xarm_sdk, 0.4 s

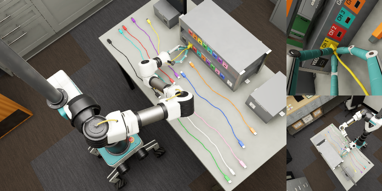R 675 29 51, 93 -1 -36, -36 0 -93, 8, tips 0 -10 198, 10 7 199, -8 6 199. Base. Camera 144 -611 1428, 11 38 -92, 79 -60 -15
arm.set_servo_cartesian([675.3, 28.6, 51.0, -111.1, 0.0, -90.6])
arm.set_gripper_position(40)
arm.move_thumb(0.0, -9.8, 198.2)
arm.move_index(9.5, 6.7, 198.9)
arm.move_middle(-8.5, 5.6, 198.7)
base.move(0.0, 0.0, 0.0)

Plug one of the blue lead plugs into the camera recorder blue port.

arm.set_servo_cartesian([666.6, 28.9, 59.8, -110.9, 0.1, -90.3])
arm.set_gripper_position(105)
arm.move_thumb(0.0, -17.6, 199.5)
arm.move_index(15.4, 9.2, 199.6)
arm.move_middle(-15.3, 9.0, 199.6)
base.move(0.2, -0.1, 0.0)
